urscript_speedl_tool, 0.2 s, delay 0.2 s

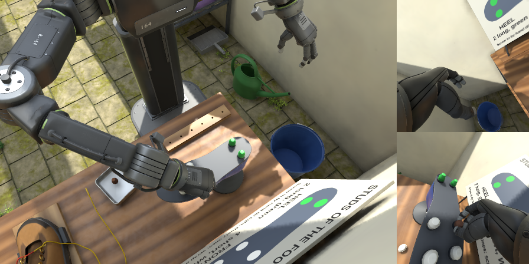R -21 670 185, -2 100 0, 100 2 -1, 7, tips 17 30 103, 21 55 106, 4 45 103, -8 36 47, -18 35 43. L 225 578 499, 0 100 0, -76 0 65, 53, tips 13 -7 104, 20 -72 106, 5 -72 105, -8 -34 55, -18 -33 50. Base. Camera 864, -3 90 44, 100 4 0

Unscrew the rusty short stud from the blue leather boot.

speedl(in_tool([0.000, 0.002, 0.001, -0.03, 0.00, -0.06]), a=5) # right
rq_move(228) # right
set_thumb([0.015, -0.056, 0.019]) # right
set_index([0.009, 0.041, 0.010]) # right
set_middle([-0.001, 0.012, 0.005]) # right
set_ring([0.000, -0.005, 0.001]) # right
set_little([0.000, 0.000, 0.000]) # right
speedl(in_tool([-0.001, -0.002, 0.001, 0.00, 0.00, 0.00]), a=5) # left
rq_move(88) # left
set_thumb([0.000, 0.000, 0.000]) # left
set_index([0.000, 0.000, 0.000]) # left
set_middle([0.000, 0.000, 0.000]) # left
set_ring([0.000, 0.000, 0.000]) # left
set_little([0.000, 0.000, 0.000]) # left
set_base([0.000, 0.000, 0.00])
